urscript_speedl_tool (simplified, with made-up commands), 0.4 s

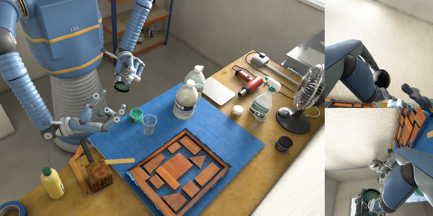R -141 835 781, 54 -53 66, 84 35 -42, 56, tips 27 19 198, 26 131 200, 11 70 119, -18 65 106. L -100 795 859, -12 26 -96, -58 76 28, 42, tips 26 -29 198, 26 -122 200, 11 -72 101, -18 -69 90. Camera 1090, 8 74 67, 99 -11 0

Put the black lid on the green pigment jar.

right: speedl(in_tool([-0.075, 0.013, -0.006, -0.34, -0.32, -0.12]), a=5)
right: rq_move(162)
right: set_thumb([0.000, 0.000, 0.000])
right: set_index([0.000, 0.000, 0.000])
right: set_middle([0.000, 0.000, 0.000])
right: set_ring([0.000, 0.000, 0.000])
left: speedl(in_tool([-0.056, 0.018, -0.011, 0.00, -0.48, -0.50]), a=5)
left: rq_move(211)
left: set_thumb([0.000, 0.000, 0.000])
left: set_index([0.000, 0.000, 0.000])
left: set_middle([0.000, 0.000, 0.000])
left: set_ring([0.000, 0.000, 0.000])
